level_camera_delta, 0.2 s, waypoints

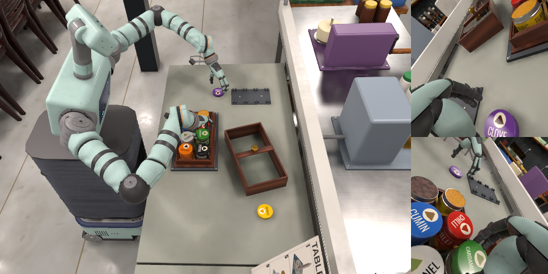R -66 986 849, 1 100 1, 73 -1 68, 46, tips 13 10 105, 20 68 105, 4 69 105. L 5 1027 1164, 0 100 0, -68 0 73, 72, tips 13 3 104, 20 -82 105, 6 -82 105. Base. Camera 1873, -4 77 64, 100 5 0

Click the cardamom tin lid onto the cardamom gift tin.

R500510501500500500486t502536489i498480496m500480495 L500500501500500500501t500501500i500499500m500500500 B500500500
